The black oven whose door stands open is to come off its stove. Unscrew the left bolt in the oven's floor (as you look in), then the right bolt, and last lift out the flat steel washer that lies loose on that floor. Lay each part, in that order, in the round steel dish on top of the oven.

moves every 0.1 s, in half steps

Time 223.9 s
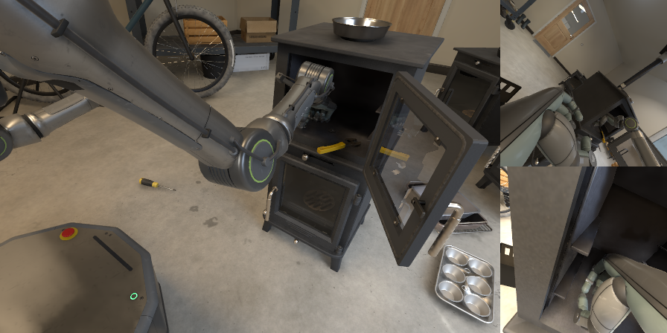C537 R548603448489597519561491579002t521541628i522568631m508553583r488550573l474548567e496564344 L446579452580500440440499420019t520470628i520418630m507449588r488452578l474453571e335590397

Rt497509496i503491495
Rt497510496
Rt497510496i502490495
Rt498511497
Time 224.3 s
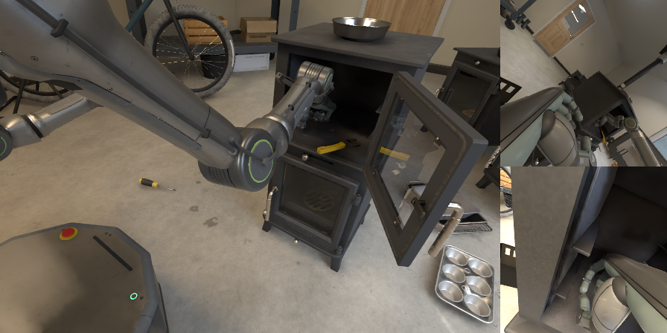C537 R548603448489597519561491579000t517542628i527566630m508553583r488550573l474548567e496564344 L446579452580500440440499420019t520470628i520418630m507449588r488452578l474453571e335590397

Rt498511497i500491496
Rt495502500i502499500
Rt494499500i504502500
Rt494498499i504504500
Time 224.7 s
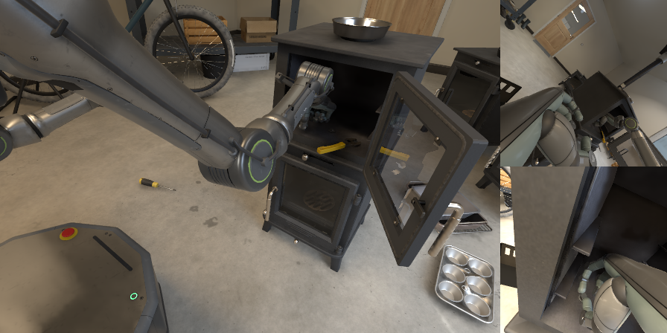C537 R548603448489597519561491579000t511543628i530564630m508553583r488550573l474548567e496564344 L446579452580500440440499420019t520470628i520418630m507449588r488452578l474453571e335590397

Rt499496500i502505500
Rt505495500i496505500
Rt510495500i491505500
Rt511497500i490503500
